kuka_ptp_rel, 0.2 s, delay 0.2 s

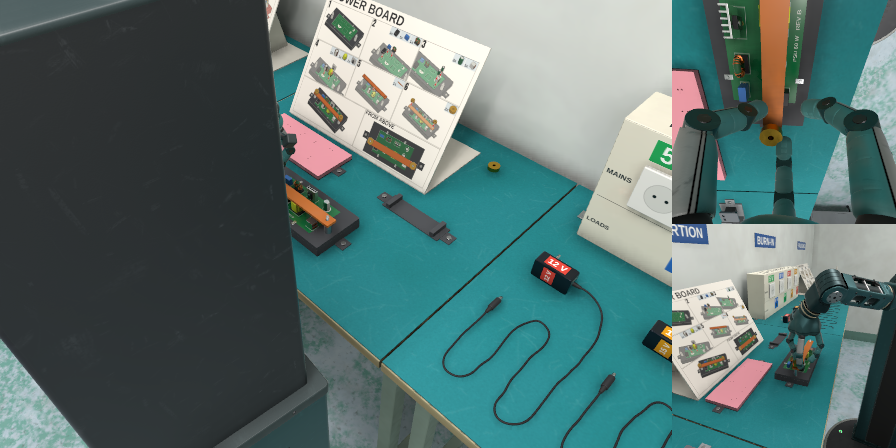R joints 43 13 88 -36 -84 -115, 325 -321 72, 0 0 -100, 34 94 0, 42, tips 0 -27 152, 25 14 153, -27 16 153. Torso joints 828. Base. Camera -426 51 754, 57 -41 -71, -60 -80 -2

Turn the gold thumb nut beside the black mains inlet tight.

PTP_REL {A1 -1.66, A2 2.62, A3 -3.73, A4 -0.77, A5 0.07, A6 2.07}
GRIP(39.1)
SET_middle({middle_x 1.6, middle_y -1.2, middle_z -0.9})
SET_base({forward 0.1, left 0.0, turn_left -0.06})
